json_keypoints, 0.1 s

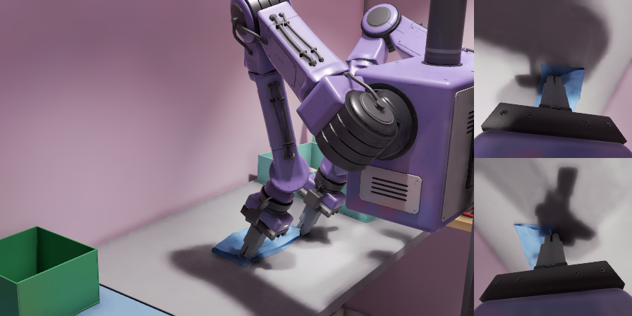R 381 -99 24, 42 4 -91, -91 -2 -42, 3. L 396 86 24, 42 5 -91, 91 -2 42, 2. Base. Camera -424 1126 625, 61 -74 -29, -77 -64 2
{"right": {"points": [331.0, -103.3, 133.2, 391.1, -98.6, 28.8, 370.5, -99.0, 19.4]}, "left": {"points": [346.0, 79.2, 133.1, 406.0, 85.3, 28.8, 385.9, 85.8, 19.6]}, "base": [0.0, 0.0, 0.000]}

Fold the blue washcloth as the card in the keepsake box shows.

{"right": {"points": [335.0, -105.0, 133.1, 401.0, -100.2, 31.4, 368.6, -100.8, 16.6]}, "left": {"points": [351.6, 81.3, 132.9, 418.0, 87.3, 31.6, 385.2, 88.1, 16.5]}}
